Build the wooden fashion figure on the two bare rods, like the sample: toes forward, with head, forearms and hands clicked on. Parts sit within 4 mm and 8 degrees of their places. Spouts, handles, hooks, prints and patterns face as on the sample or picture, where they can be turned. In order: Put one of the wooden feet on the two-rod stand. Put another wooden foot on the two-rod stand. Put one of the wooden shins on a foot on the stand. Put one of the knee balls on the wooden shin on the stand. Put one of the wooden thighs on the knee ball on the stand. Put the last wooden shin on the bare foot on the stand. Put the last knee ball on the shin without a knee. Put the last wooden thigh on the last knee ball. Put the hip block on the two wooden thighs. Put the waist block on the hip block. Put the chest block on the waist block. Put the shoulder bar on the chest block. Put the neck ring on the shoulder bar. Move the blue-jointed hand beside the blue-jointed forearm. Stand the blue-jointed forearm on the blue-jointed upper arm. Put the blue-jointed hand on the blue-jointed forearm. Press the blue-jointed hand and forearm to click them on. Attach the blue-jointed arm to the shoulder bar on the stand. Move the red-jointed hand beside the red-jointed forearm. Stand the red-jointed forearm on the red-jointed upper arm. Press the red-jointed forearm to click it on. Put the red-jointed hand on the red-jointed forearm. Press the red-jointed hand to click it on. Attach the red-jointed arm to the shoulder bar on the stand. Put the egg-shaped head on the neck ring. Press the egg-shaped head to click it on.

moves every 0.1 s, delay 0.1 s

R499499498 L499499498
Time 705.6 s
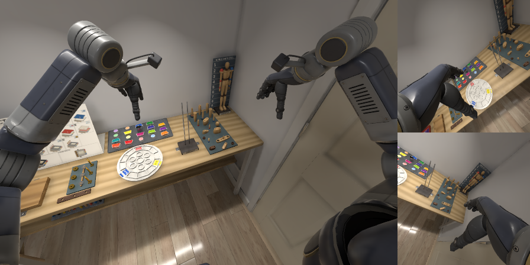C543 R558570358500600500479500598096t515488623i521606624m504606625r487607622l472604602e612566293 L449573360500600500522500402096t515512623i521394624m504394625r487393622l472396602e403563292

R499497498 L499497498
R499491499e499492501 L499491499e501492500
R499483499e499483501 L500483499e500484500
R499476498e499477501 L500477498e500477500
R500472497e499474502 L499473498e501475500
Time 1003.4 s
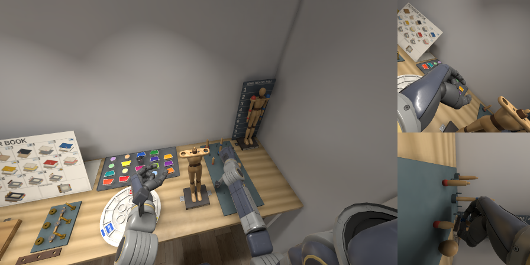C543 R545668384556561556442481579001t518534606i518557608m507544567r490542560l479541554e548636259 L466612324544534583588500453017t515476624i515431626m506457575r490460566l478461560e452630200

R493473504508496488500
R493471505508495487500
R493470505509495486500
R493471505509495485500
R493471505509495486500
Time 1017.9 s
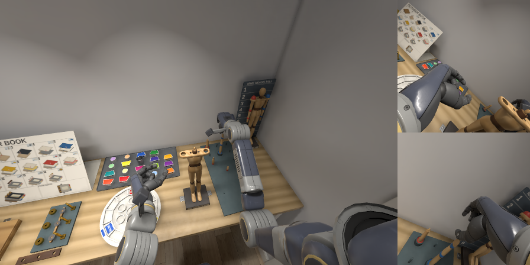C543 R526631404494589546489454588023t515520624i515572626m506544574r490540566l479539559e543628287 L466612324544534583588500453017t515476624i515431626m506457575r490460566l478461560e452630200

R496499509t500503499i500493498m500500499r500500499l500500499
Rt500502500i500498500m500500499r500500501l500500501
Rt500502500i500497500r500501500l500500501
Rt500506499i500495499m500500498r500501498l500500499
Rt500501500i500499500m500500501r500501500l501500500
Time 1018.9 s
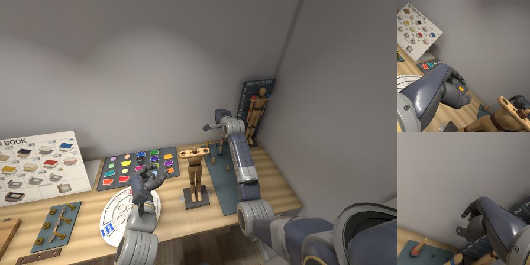C543 R524632410494588546489453588014t515526624i515568626m506544574r490541566l479539560e543626291 L466612324544534583588500453017t515476624i515431626m506457575r490460566l478461560e452630200

R500539499
R501540499
R501537499
R500527498
R500518498
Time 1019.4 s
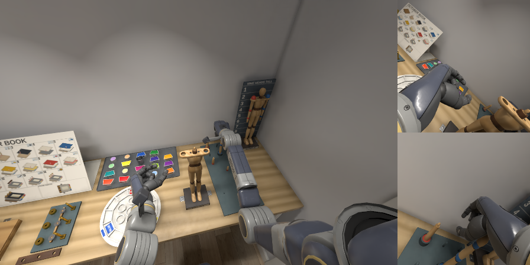C543 R524652410494588546489453588014t515526624i515568626m506544574r490541566l479539560e543628287 L466612324544534583588500453017t515476624i515431626m506457575r490460566l478461560e452630200

R500513498
R500512498
R500513498
R500514498
hold
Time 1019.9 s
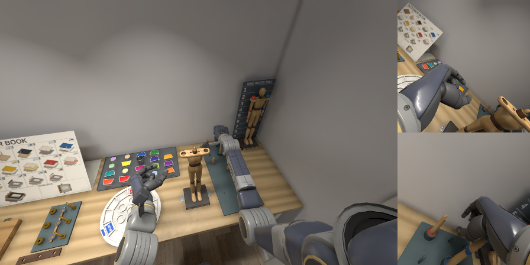C543 R524658410495588547489453587014t515526624i515568626m506544574r490541566l479539560e543628287 L466612324544534583588500453017t515476624i515431626m506457575r490460566l478461560e452630201

hold
R501513498500500502500
hold
hold
R500506499
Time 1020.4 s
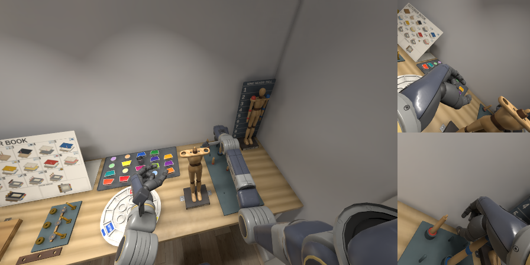C543 R524658410495589545489454588014t515526624i515568626m506544574r490541566l479539560e543628288 L466612324544534583588500453017t515476624i515431626m506457575r490460566l478461560e452630201

R500500499
R500496500
R500494499
R500496498
R500500498
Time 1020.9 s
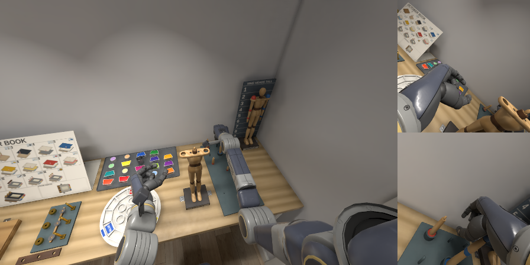C543 R524657409494589545489454588014t515526624i515568626m506544574r490541566l479539560e543628286 L466612324544534583588500453017t515476624i515431626m506457575r490460566l478461560e452630200

R501505499
R501509498
R501512498
R501515497
R501519497
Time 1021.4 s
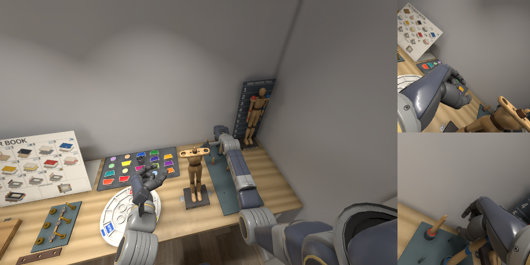C543 R525658410494588547489453588014t515526624i515568626m506544574r490541566l479539560e544628287 L466612324544534583588500453017t515476624i515431626m506457575r490460566l478461560e452630201

R501523497
R501523497
hold
hold
hold
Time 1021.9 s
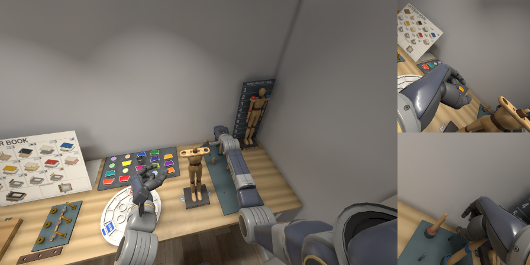C543 R525658411495589545489454588014t515526624i515568626m506544574r490541566l479539560e544628289 L466612324544534583588500453017t515476624i515431626m506457575r490460566l478461560e452630202

R500514498
R499505499502500502500
R499494500
R499480501
R499465500
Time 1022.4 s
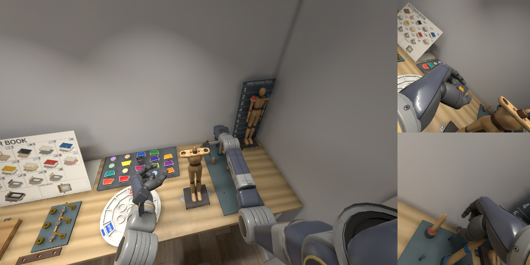C543 R525657409495590544489456589014t515526624i515568626m506544574r490541566l479539560e543628287 L466612324544534583588500453017t515476624i515431626m506457575r490460566l478461560e452630200

R499455498
R499454498
R499458499
R500469499
R500479500
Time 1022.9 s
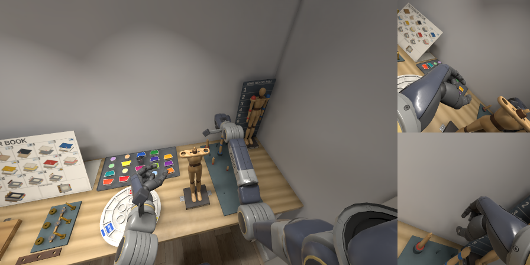C543 R524636410494588547489453588014t515526624i515568626m506544574r490541566l479539560e543627290 L466612324544534583588500453017t515476624i515431626m506457575r490460566l478461560e452630200

R500489499
hold
hold
hold
hold
R504499498498499501500i500499500
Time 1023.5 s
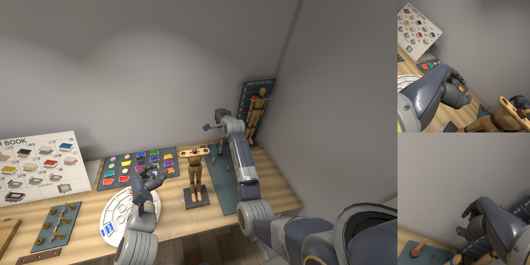C543 R524631409494588547489453588014t515526624i515568626m506544574r490541566l479539560e542626291 L466612324544534583588500453017t515476624i515431626m506457575r490460566l478461560e452630200

R508497496495498503500
R512495494492497505500
R516495492489496507500
R518494491486496509500
R519493491485495509500
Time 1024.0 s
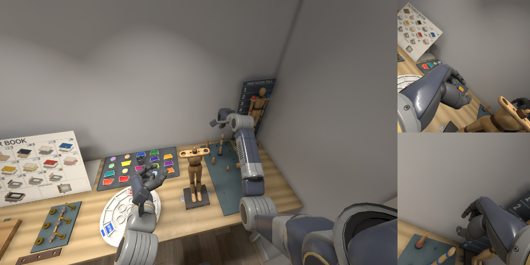C543 R529630407486592536488463592014t515526624i515567626m506544574r490541566l479539560e545624294 L466612324544534583588500453017t515476624i515431626m506457575r490460566l478461560e452630200

R519494490486495509500
R520494490486495509500
R520494490486495509500
R518495490486495508500
R512503490487495507500
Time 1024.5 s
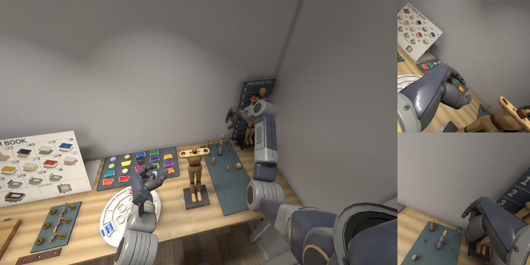C543 R539627401467594508484486598014t515526624i515567626m506544574r490541566l479539560e551617303 L466612324544534583588500453017t515476624i515431626m506457575r490460566l478461560e452630200

R506511491489496507500
R500515493494498504500
R496514496
R495509497499500500500
hold
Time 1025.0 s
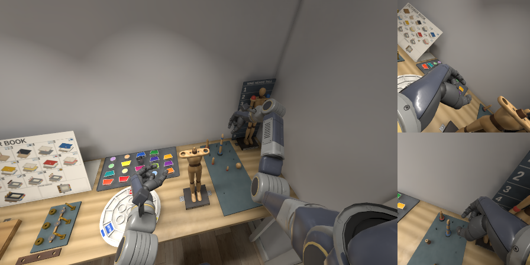C543 R541632397459591491479500598014t515526624i515567626m506544574r490541566l479539560e554614306 L466612324544534583588500453017t515476624i515431626m506457575r490460566l478461560e451630200

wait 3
R500499499
R499500499
R497506499501500500500
R494513498
R490520497
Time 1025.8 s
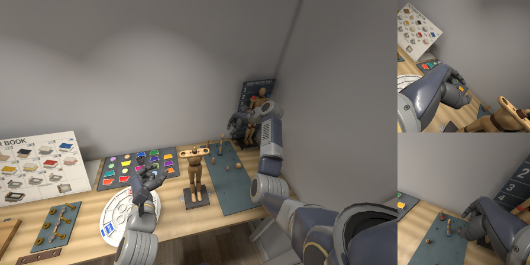C543 R540634397459591491479500598014t515526624i515567626m506544574r490541566l479539560e553614305 L466612324544534583588500453017t515476624i515431626m506457575r490460566l478461560e451630200

R488524497
R487526497
R488525497
R490520496
R493514497
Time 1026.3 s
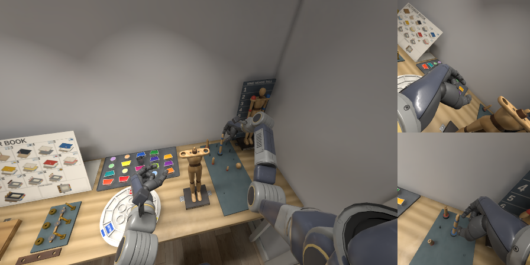C543 R534647396459591491479500598014t515526624i515567626m506544574r490541566l479539560e551619301 L466612324544534583588500453017t515476624i515431626m506457575r490460566l478461560e452630200

R495510498
R496507498
R498504498
hold
hold
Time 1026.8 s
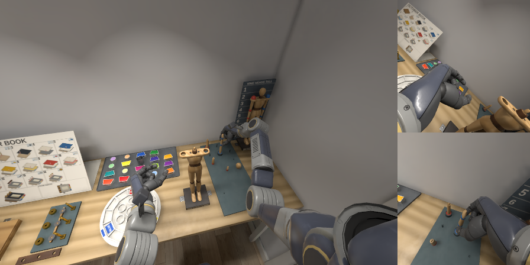C543 R532653395459591491479500598014t515526624i515567626m506544574r490541566l479539560e550620299 L466612324544534583588500453017t515476624i515431626m506457575r490460566l478461560e452630200

hold
hold
hold
R499498499
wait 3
R500499499t500504501i501494500
hold
Rt500505500i501494500
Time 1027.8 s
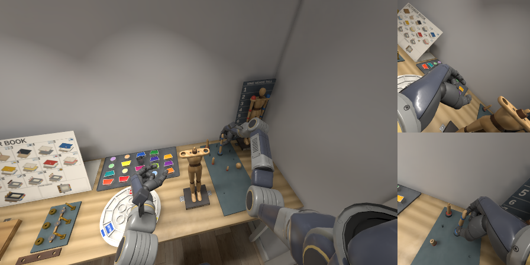C543 R532653395459591491479500598013t515527624i515566626m506544574r490541566l479539560e550620299 L466612324544534583588500453017t515476624i515431626m506457575r490460566l478461560e452630200

Rt500506500i500494500
Rt500506500i500494500
Rt500505500i500494500
Rt500503499i501496499
Rt500508497i501491497m500500498r500500498l500500498
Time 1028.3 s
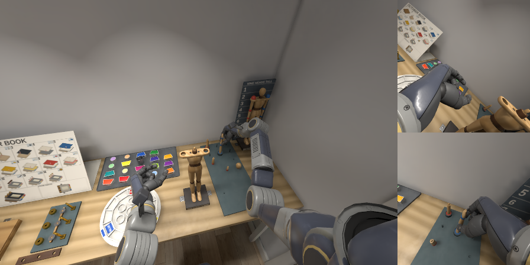C543 R532653395459591491479500598003t515533625i516559627m506544574r490541566l479539560e550620299 L466612324544534583588500453017t515476624i515431626m506457575r490460566l478461560e452630200

Rt501513495i502487494m500500497r500500497
Rt501514495i502487495m500500497l500500497
Rt501515495i502486495m500500497r500500497
Rm500500497r500500497l501500497
Rm500500497
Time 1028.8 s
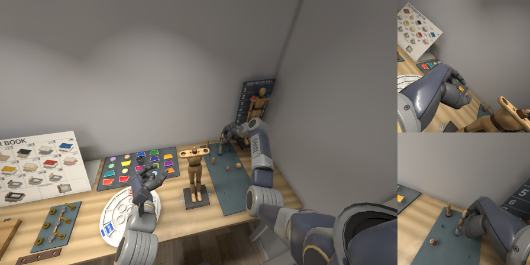C543 R532653395459591491479500598002t515534624i516557626m506544571r490541563l479539557e550620299 L466612324544534583588500453017t515476624i515431626m506457575r490460566l478461560e452630200

Rm500500497r500500497l501501498
Rt502514496m500500497l500500498
R500497499 L500498499
R500491499m500500497r500501497l500500498e499492501 L500492499e500493501
R500484499e499483501 L499484499e500484500
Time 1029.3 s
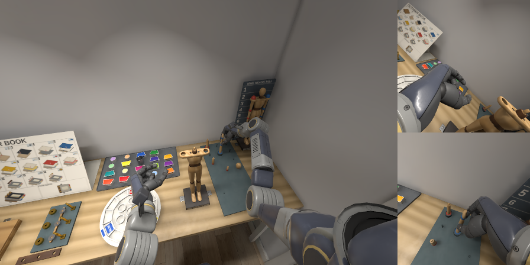C543 R532652395459591491479500598002t515534624i516557626m506544567r490540559l479540553e550620299 L466612324544534583588500453017t515476624i515431626m506457575r490460566l478461560e451630200

R499477499e500478501 L499478498e500479501
R499473499m500501498r499501499l500501499e500478502 L500474498e499481504
R500473499e500478502 L500475499e498482505
R500478499e500479501 L500478499e499481503
R499479499m500500499r500501499l500501499e500479501 L500479499e500480501
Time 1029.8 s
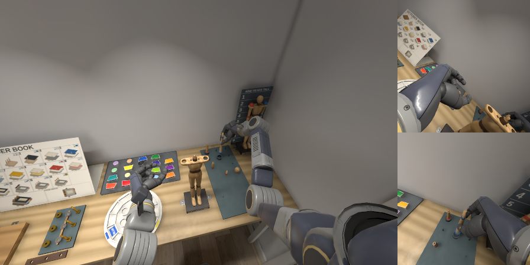C543 R532651395459591491479500598002t515534624i516557626m506545564r490542557l478541552e550621300 L466610324544534583588500453017t515476624i515431626m506457575r490460566l478461560e451632201

R499479499e500479501 L500479499e500480501
R500479499e500479501 L500480498e500480500
R500480498e500480500 L499481498e500480500
R500481498e500480500 L499482499e500480500
R499486499e500480500 L500485499e501478497
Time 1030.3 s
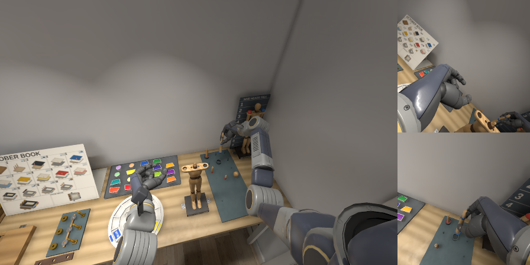C543 R532651395459591491479500598002t515534624i516557626m506545563r490543556l478542551e550621300 L466611324544534583588500453017t515476624i515431626m506457575r490460566l478461560e451632201

R499493499e500487500 Le501485497
hold
R500499499
hold
hold
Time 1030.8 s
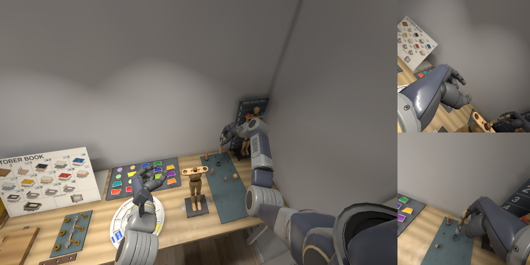C543 R532653395459591491479500598002t515534624i516557626m506545563r490543556l478542551e550620299 L466613324544534583588500453017t515476624i515431626m506457575r490460566l478461560e451630200

R500496497499500503500 Lt500502500i500498500
R500493495498499506500 Lt500504500i500496500
R501490492497499510500
R501488490496500514500
R501487489495500516500
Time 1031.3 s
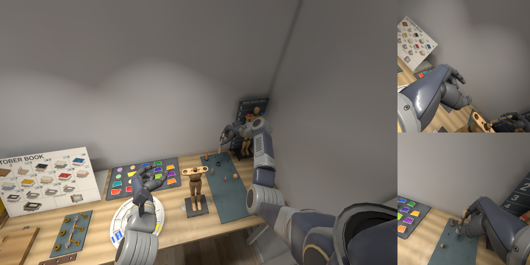C543 R532650393449585488478501598002t515534624i516557626m506545563r490543556l478542551e550620300 L466612324544534583588500453022t515479624i516427626m506457575r490460566l478461560e451630200

R500486489494499516500
R500486489494499517500
R500486489494499517500
R500487489494499517500
R499487488495499516500
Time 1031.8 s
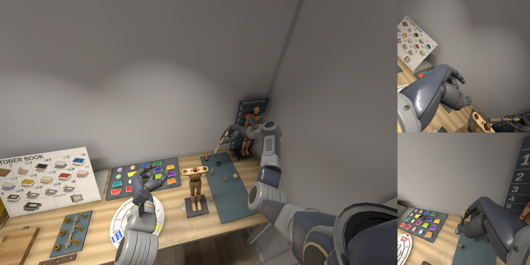C543 R531642387425563479476504597002t515534624i516557626m506545563r490543556l478542551e552619300 L466612324544534583588500453023t515479624i515427626m506457575r490460566l478461560e451630200

R499487488495499516500
R500487488494499517500
R500487488494499517500
R499487488494499517500
R498487488494499517500
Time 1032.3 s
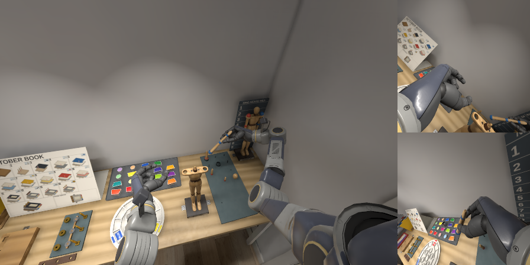C543 R530634381410534472473506596002t515534624i516557626m506545563r490543556l478542551e553619300 L466612324544534583588500453023t515479624i515427626m506457575r490460566l478461560e451630200

R498487489495499517500
R498487489495498516500
R498487488494498516500 L500498499
R498487487494499517500 L502495500500502501500
R498488488494499517500 L506492502501505501500
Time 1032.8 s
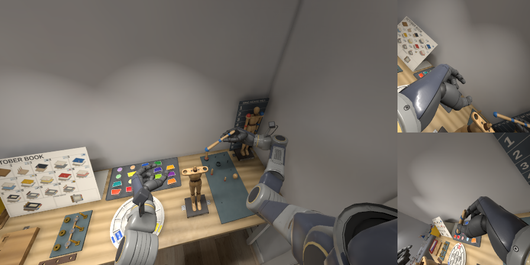C543 R529626375405501468469508595002t515534624i516557626m506545563r490543556l478542551e551620299 L467612324544535583588500453023t515479624i515427626m506457575r490460566l478461560e451630200

R497487488495499517500 L511486505502509502500
R496487488495499517500 L515481508502513503500
R497488488494499516500 L518477510502515504500
R497487488494499516500 L520474512503517505500
R497487487495499517500 L522474512503517505500
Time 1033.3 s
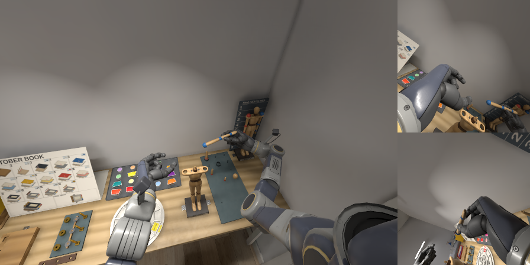C543 R529618369410468469465508593002t515534624i516557626m506545563r490543556l478542551e547624294 L475603328559535573576507435023t515479624i515427626m506457575r490460566l478461560e447634211

R497487487495499517500 L522474511503517504500
R497487488494499517500 L522473511503517504500
R497487488494499517500 L521473511503517505500
R496487487495499517500 L521474511502517505500
R496487487495499517500 L522474512502517505500
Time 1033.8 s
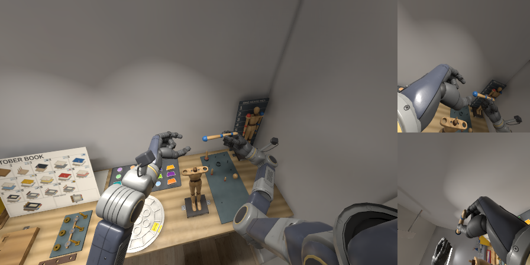C543 R528610363426439472461506592002t515534624i516557626m506545563r490543556l478542551e540628286 L488588335576538553550517415023t515479624i515427626m506457575r490460566l478461560e441636237

R496487487494499517500 L522473512503517504500
R496486487494499517500 L522473512503517504500
R496486487495500517500 L520475510502516504500
R496486487495500517500 L518479509502514503500
R496486487494499517500 L513484506502510502500
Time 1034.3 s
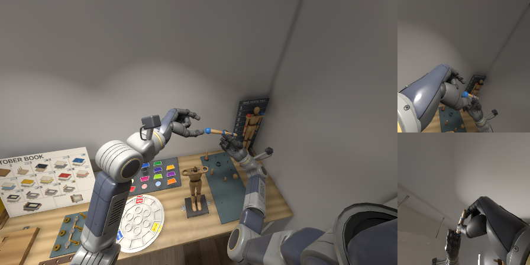C543 R527602357450416480459502591002t515534624i516557626m506545563r490543556l478542551e534632273 L500575341586543529520523405023t515479624i515427626m506457575r490460566l478461560e434627265

R496486486494499517500 L508489503501506501500
R496486486495499516500 L504494500
R497487488496499515500 L501498499501501500500
R498491491496499511500
R498494494497499507500
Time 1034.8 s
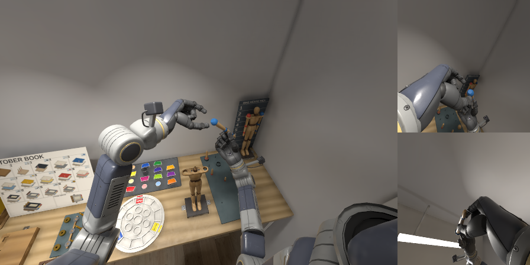C543 R526595352477403488457499590002t515534624i516557626m506545563r490543556l478542551e537635257 L503571342587544522512525404023t515479624i515427626m506457575r490460566l478461560e433622273

L500500499
R500499499500500501500
hold
hold
R499499498
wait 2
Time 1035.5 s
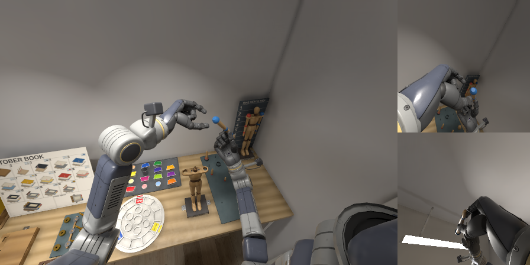C543 R526594351481402490457499590002t515534624i516557626m506545563r490543556l478542551e539636254 L503571342587544522512525404023t515479624i515427626m506457575r490460566l478461560e433622273

hold
hold
hold
R500499497
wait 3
R500500499 L505503500
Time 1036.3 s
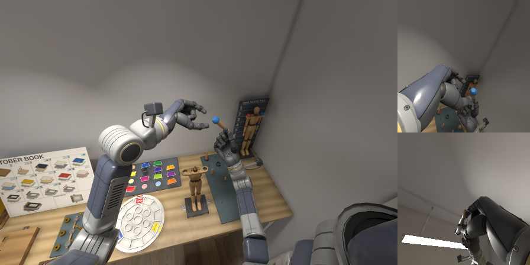C543 R526594351481402490457499590002t515534624i516557626m506545563r490543556l478542551e540636254 L503571342587544522512525404023t515479624i515427626m506457575r490460566l478461560e433622273

L511507502499500499500
L518510504
L521510504500500499500e506501500
L518508503
L512505501
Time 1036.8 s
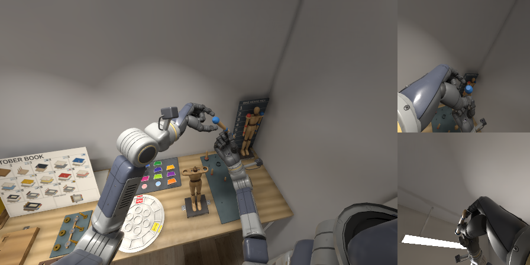C543 R526594351481402490457499590002t515534624i516557626m506545563r490543556l478542551e539636254 L511576345588543522512524404023t515479624i515427626m506457575r490460566l478461560e435623272

L505502500
hold
hold
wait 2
Lt500495500i500505500
Lt500494500i500506500
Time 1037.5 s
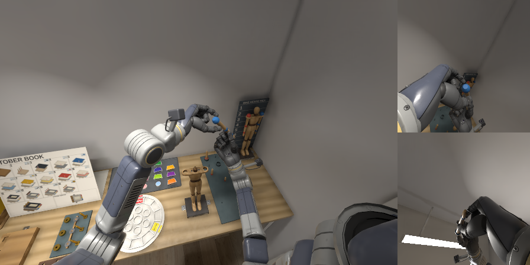C543 R526594351481402490457499590002t515534624i516557626m506545563r490543556l478542551e539636254 L513577345588543522512524404023t515479624i515427626m506457575r490460566l478461560e436623272

hold
Lt500496500i500506500
Lt500496500i500506500
Lt500496500i500506500
Lt500496500i500506500
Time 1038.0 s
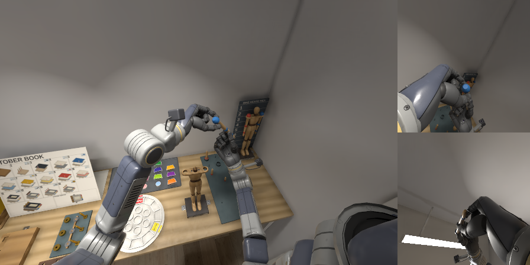C543 R526594351481402490457499590002t515534624i516557626m506545563r490543556l478542551e539636254 L513577345588543522512524404011t515472624i516436626m506457575r490460566l478461560e436623272

Lt500496500i501506500
Lt500496500i501507500
Lt500498500i501507500
Lt500496499i500505498m500500499r500500499l501500499
Lt500491497i501509496m500500497r500500497l501500498
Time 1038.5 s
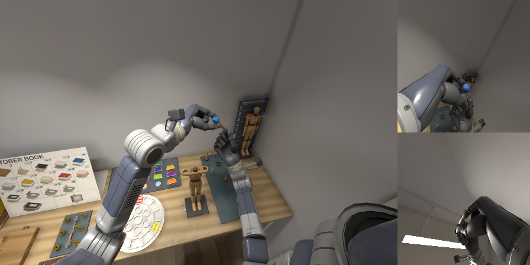C543 R526594351481402490457499590002t515534624i516557626m506545563r490543556l478542551e539636254 L513577345588543522512524404005t515469625i516442627m506457575r490460566l478461560e436623272

Lt501487496i502511495l501500497
Lm500500497r500500497
Lt501488497i502512496m500500497r500500497l501500497
Lm500500497r500500497
Lm500500497r500500497l500500498
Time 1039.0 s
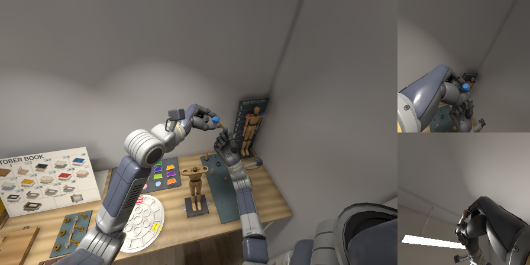C543 R526594351481402490457499590002t515534625i516557626m506545563r490543556l478542551e539636254 L513577345588543522512524404003t515468624i516443626m506456570r490460562l479461556e436623272

Rt502511497i502490497 Lm500500497r500500497l500500498
Rt501504499i501496499
Rt500499500i500501500 Lm500500497r500499497l500499498
Rt500498500i500502500
Rt500497500i499503500 Lt502488497m500500497l500499498
Rt500496500i499504500 Lr499499499l500499499
Rt500493499i499509499m500498503r500500503l500499504
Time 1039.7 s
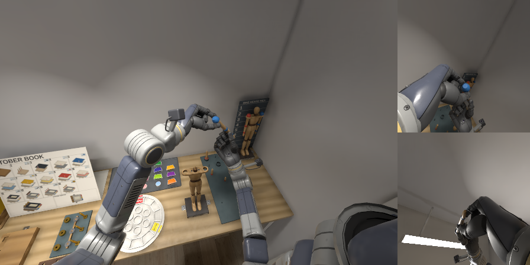C543 R526594351481402490457499590006t515531625i516559626m506545563r490543556l478542551e539636254 L513577345588543522512524404003t515467624i516443626m507456565r491459557l479460552e436623272

Rt500496499i500507499m500499504r500499504l500499503 Li502513495m500499498r499499499l500499499
Rt500498500m500499508r500498507l501498506
Rr500499504l500499503
R499500498m500500503r500501504l500500503
R496507497m500500502r500500502l500500502
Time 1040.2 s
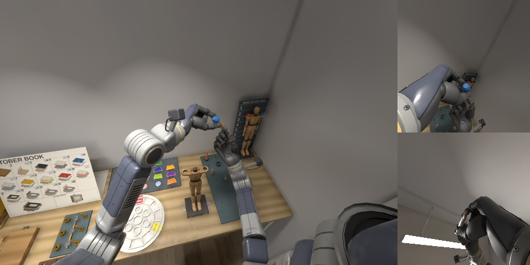C543 R526594351481402490457499590014t515526624i516568625m506543570r490541562l478540556e539636254 L513577345588543522512524404004t516468625i516443626m507455563r490458556l478459551e436623272

R493515496501501500500m500500502r500500502
R490523495503502497500
R489528495505503494500m500500502r500499501l501500501
R492523498508504491500m500500502r500499501
R496514500511505489500
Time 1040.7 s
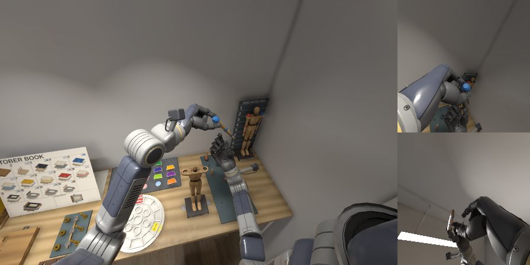C543 R522604349476404487459497591014t515526625i516568625m507543573r490541565l478540558e537636256 L513577345588543522512524404004t516468625i516443626m507455562r490458556l478459551e436623272

R498510501512506487500r500500501l500499501 L499500497499500502500
R499509501512506487500 L498501495498501506500
R499509501512506487500 L496501493496502510500
R498509501512506487500 L494502492495503513500t500488496i502512496r500499499
R498509501511507487500 L493503491494504515500
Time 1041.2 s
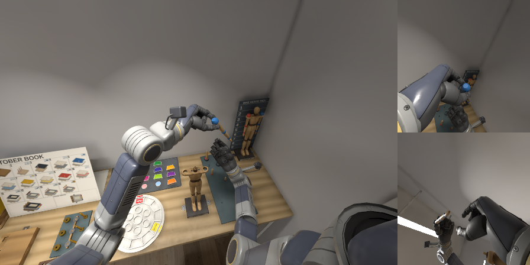C543 R519611349453416471467486593014t515526625i516568625m507543574r490540566l478539560e533633269 L512578344584550519509522403004t516468625i516443626m507455562r490458556l478459551e435620275

R497508500511507487500 L493504491493504516500
R497508500512506487500 L494503490493504516500
R498508500512506487500 L494503490494504516500
R498509500512506487500 L494504490494503516500
R497508500512506487500 L494505490494503516500
